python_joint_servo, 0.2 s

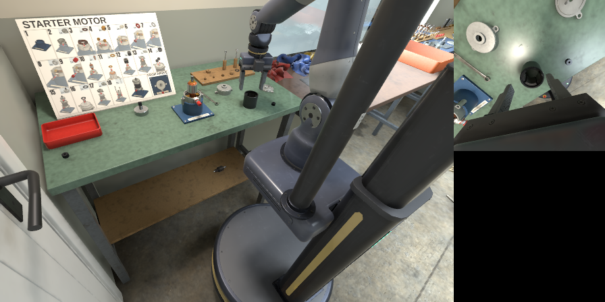R joints 3 20 108 1 53 16, 400 -13 936, -1 1 -100, -33 -95 -1, 70. Torso joints 481. Base. Camera -227 519 1353, 59 -43 -69, -51 -85 9
arm.servo_j([0.046, 0.347, 1.884, 0.014, 0.925, 0.278])
arm.gripper.move(0.070)
torso.move(0.481)
base.move(0.000, 0.000, 0.000)

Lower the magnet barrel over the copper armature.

arm.servo_j([0.062, 0.360, 1.896, 0.006, 0.894, 0.283])
